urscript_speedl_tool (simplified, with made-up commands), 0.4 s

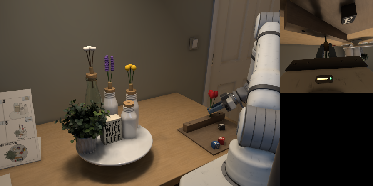R 365 506 1035, -81 56 13, -16 -1 -99, 16. Base. Camera 591, 0 37 93, 100 0 0

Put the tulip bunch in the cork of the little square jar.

speedl(in_tool([-0.013, 0.000, -0.009, 0.00, 0.00, 0.00]), a=5)
rq_move(235)
set_base([0.000, 0.000, 0.000])
